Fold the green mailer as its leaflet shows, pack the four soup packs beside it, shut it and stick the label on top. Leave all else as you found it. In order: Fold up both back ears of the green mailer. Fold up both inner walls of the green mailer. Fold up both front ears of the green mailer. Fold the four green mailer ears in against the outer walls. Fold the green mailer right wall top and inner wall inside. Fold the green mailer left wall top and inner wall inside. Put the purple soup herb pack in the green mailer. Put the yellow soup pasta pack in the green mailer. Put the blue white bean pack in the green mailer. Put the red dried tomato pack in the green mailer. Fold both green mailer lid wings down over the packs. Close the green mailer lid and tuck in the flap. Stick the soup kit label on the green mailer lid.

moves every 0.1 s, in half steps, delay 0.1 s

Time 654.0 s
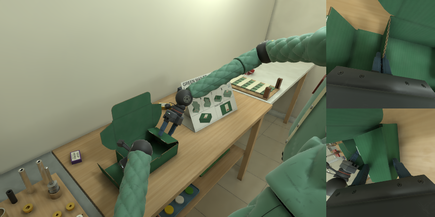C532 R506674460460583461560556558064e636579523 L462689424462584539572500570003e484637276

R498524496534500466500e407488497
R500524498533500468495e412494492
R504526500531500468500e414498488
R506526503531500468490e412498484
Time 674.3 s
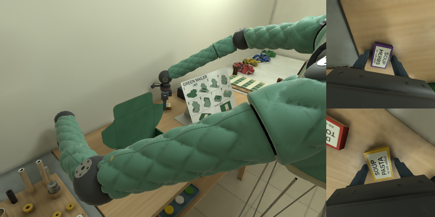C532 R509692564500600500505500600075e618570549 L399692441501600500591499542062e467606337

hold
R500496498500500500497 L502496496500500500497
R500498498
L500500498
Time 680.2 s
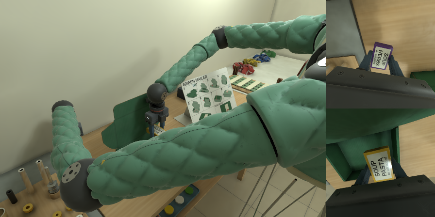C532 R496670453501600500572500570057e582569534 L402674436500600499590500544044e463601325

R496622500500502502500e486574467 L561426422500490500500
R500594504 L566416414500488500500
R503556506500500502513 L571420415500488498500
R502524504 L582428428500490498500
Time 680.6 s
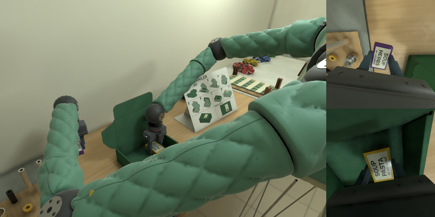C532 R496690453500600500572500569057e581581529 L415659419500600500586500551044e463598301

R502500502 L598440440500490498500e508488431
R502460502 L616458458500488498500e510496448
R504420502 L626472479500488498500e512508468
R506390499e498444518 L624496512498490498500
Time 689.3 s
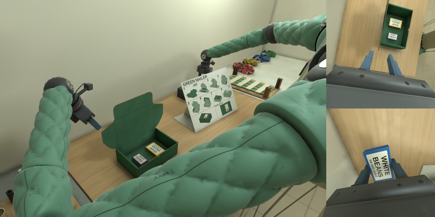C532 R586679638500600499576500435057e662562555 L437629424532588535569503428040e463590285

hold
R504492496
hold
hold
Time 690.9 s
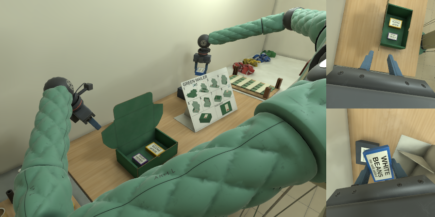C532 R569641597500600500594500465057e682544554 L437629424532588535569503428040e463590285

R462406400498476500500
R462412402498476498500
R462418400498476498500
R461440392500478500500e469488508
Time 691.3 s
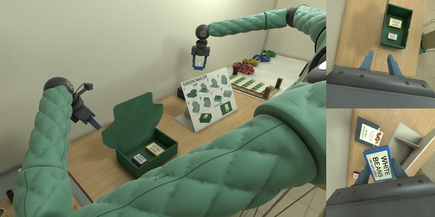C532 R562623576500600500598500481057e685541553 L437629424532588535569503428040e463591285

R462464380500478500500e461488511
R465488373498476500500e455494511
R469502373498476500500
R467502369500478500500
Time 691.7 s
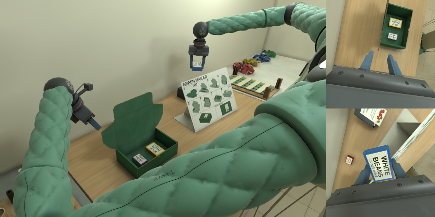C532 R553617548500600500600500501057e679538555 L437629424532588535569503428040e463591285

R467504369500478500500
R469506369498478500500e421504511
R469506369498478500500e419502511
R467504369500476500500e404508509
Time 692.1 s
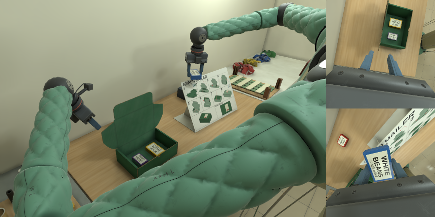C532 R547619524500600500599500515057e670539556 L437629424532588535569503428040e463590285

R465508373500478500500e402516507
R454522383498478500500e386516503
R443540392498476500500e373522499
R435558407500476500500e368536491
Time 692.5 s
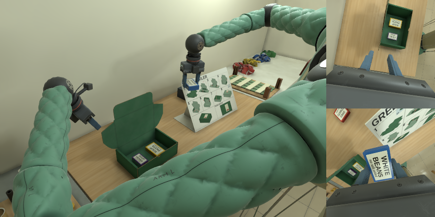C532 R537625495500600500594500534057e643542557 L437629423532588535569503428040e463591285

R430562418500478500500e365540482
R428570418500478500500e366548475
R426570418500478502500e370546469
R426568420500478502500e373548460
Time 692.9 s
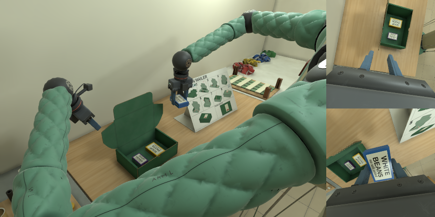C532 R523638480501600500588499547057e623549554 L437629423532588535569503428040e463590285

R426568420500478502500e380552456
R428570422498478500500e383550449
R427570424498476500500
R431578429500478502500
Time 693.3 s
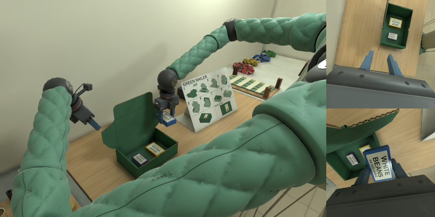C532 R507653462501600500579500561057e599558545 L437629423532588535569503428040e463590285

R441590440500482502500
R464608466500490502500e444568450
R487612491e472564463
R500588504e489552475
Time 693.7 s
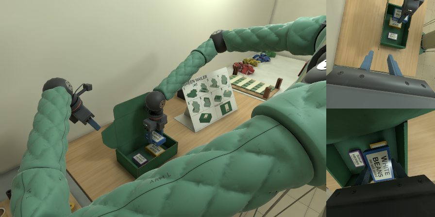C532 R496674452500600500572500569057e582570534 L436629423532588535569503428040e463590285

R505552507500500502513
R504522504
R502504502
hold
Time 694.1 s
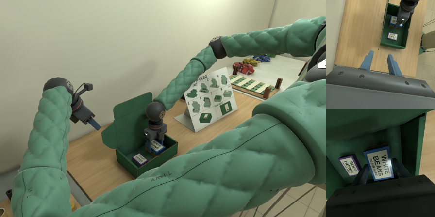C532 R496685452500600500572500569070e581578531 L437629423532588535569503428040e463590285

R502490500
R504460500
R506426501e497466510
R511398505500498500500e502446520
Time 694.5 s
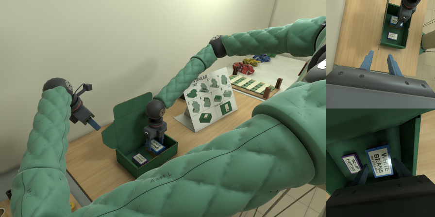C532 R496680452500600500572500569070e581576531 L436629423532588535569503428040e463590285

R520386512500492500500e511438525
R540404536500478500500e538444536
R560426565500464500497e566444547
R565444589500456498500e580448549
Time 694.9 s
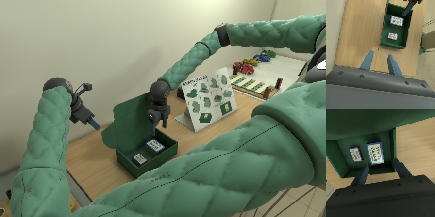C532 R503658459499600500561500579069e591560541 L437629423532588535569503428040e463590285

R558450602500454498500e584450545
R547456607500454498500e581458537
R537454610500452500500e578458531
R533454613500452500500e578458527
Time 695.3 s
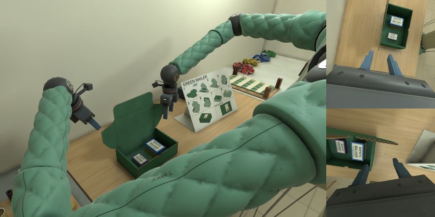C532 R513648482499600500530501596067e611549551 L437629423532588535569503428040e463590285

R527460610500452500500
R503480610502448500500
R474508604502446500500
R445530597502448500500e467514492
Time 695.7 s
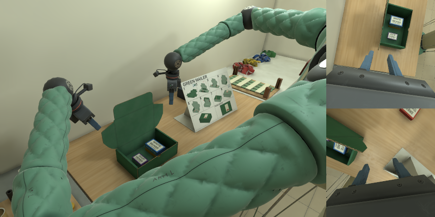C532 R513644505500600500492500600067e622544554 L437629423532588535569503428040e463590285

R430544589500450500500e440518485
R425550579500452500500
R425552581502452500500
R427550579502452502500
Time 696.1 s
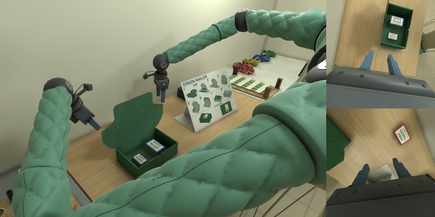C532 R497655524501600499457501590067e611549551 L436629424532588535569503428040e463590285

R430550577502454502500e424542469
R437564568502460502500e419550463
R446574557502466502500e419560459
R469570532502478502500e444558466
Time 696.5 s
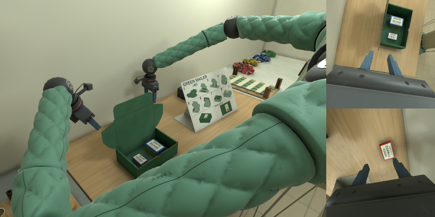C532 R484666538500600499435501576067e601554547 L437629423532588535569503428040e463590285

R489548511e465544476
R502524502e474528483
hold
R504498498500500500500
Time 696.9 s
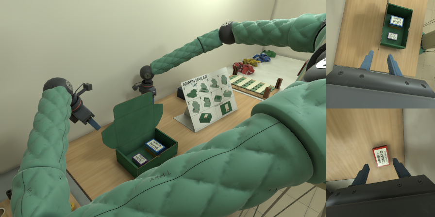C532 R481675541500600500430500571067e596561543 L437629423532588535569503428040e463590285

hold
hold
hold
hold
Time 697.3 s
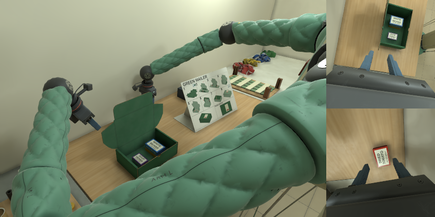C532 R481675541500600500430500571067e595561543 L437629423532588535569503428040e463590285

hold
R502498504
hold
hold
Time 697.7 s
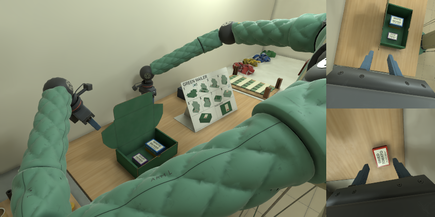C532 R481676541500600500430500571067e595562543 L437629423532588535569503428040e463590285

R502502500
R503520506
R505542509
R505558507
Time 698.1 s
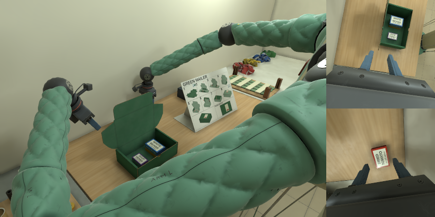C532 R481681542500600500430500571067e594565542 L437629423532588535569503428040e463590285

R503562508
R502550504e469542473
R504530500
R502510500
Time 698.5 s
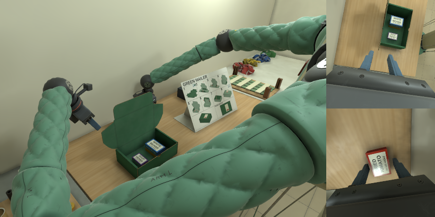C532 R481692543500600500430500571067e592571539 L437629423532588535569503428040e463590285

hold
hold
R502498500500500500497
hold
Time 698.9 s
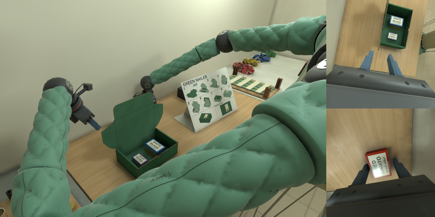C532 R481692543500600500430500571067e592572539 L437629423532588535569503428040e463590285

hold
R504498502500500500497
hold
R504496500500500502497
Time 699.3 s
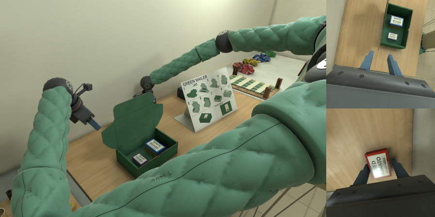C532 R481693543500600500430500571062e592572539 L437629423532588535569503428040e463590285

R502496500
R502496500500500500497
hold
R502498500500500500497
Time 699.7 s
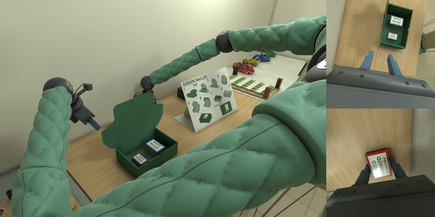C532 R481692543500600500430500571056e592572539 L437629423532588535569503428040e463590285

hold
R504498500500500500497
R504496500
R504496500500500500497
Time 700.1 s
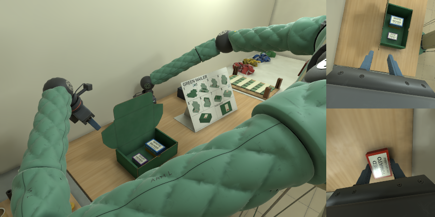C532 R481693543500600500430500571051e592572539 L437629423532588535569503428040e463590285

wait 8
R502494500
R502482500
R502466500
R502450502
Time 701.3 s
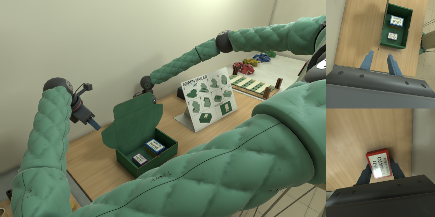C532 R481691543500600500430500571050e593570540 L437629423532588535569503428040e463590285

R502442500e492480501
R504446500e492480501
R504456500e488488497
R504478500
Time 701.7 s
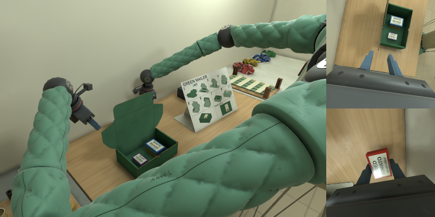C532 R481680543500600500430500571050e595564543 L437629423532588535569503428040e463590285

hold
hold
hold
R516474482500508500500
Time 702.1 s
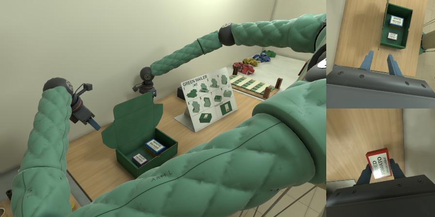C532 R481678543500600500430500571050e595563543 L437629423532588535569503428040e463590285

R530450460500518500500
R544426443500526500500
R552416431500532500500e535460520
R554408427500534500500e532456518
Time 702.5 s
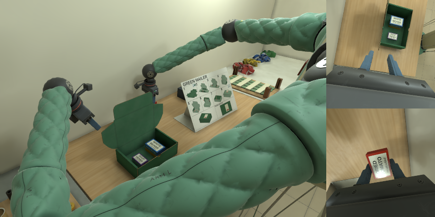C532 R488667534500600500441500581050e604555548 L437629423532588535569503428040e463590285

R554410425498534500500e534460516
R554410425498534500500e528458513
R554410427498534498500
R554410427500534498500
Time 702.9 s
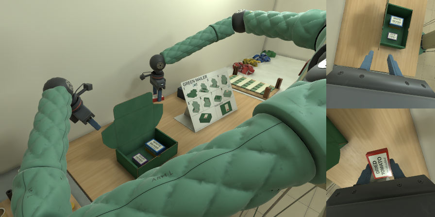C532 R498651520499600500460499592050e612546552 L437629423532588535569503428040e463590285

R556408425500534498500
R555408423498536498500e519464506
R549416420498536500500
R529444406500538500500
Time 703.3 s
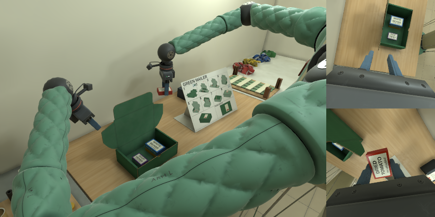C532 R509632505500600500484500599050e620538554 L437629423532588535569503428040e463590285

R506484393500538498500
R482514381498536498500e409518476
R472532382498534498500e398528468 Le498506516
R468540385500534500500e393534462
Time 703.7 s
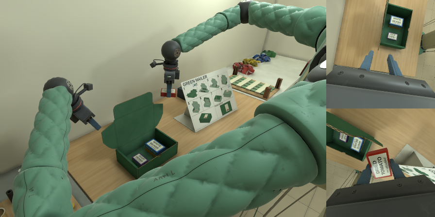C532 R511626483500600500512500599050e611536552 L437629423532588535569503428040e463590285

R468542383500534500500 Le498504516
R467542389498534500500
R462546396498534502500
R450562415500536502500
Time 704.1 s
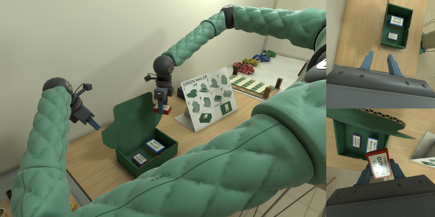C532 R503636459501600500536500593050e590543543 L436629423532588535569503428040e463590285

R434570435500534502500
R425578444498534500500e418570435
R426582450498534500500e424568432
R435588459500528502500e436572433
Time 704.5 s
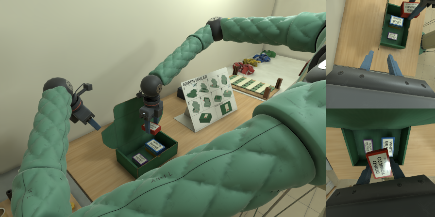C532 R488654441501600500562500579050e568560527 L437629423532588535569503428040e463590285

R448598470500522502500e450578437
R470612483500514502500e468578447
R490612499e483572460
R501586506
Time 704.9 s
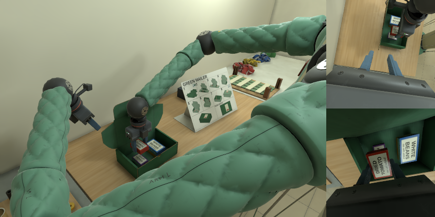C532 R478676435501600500572500569050e561574517 L437629423532588535569503428040e463590285

R503554506500500502514
R502520504
hold
hold
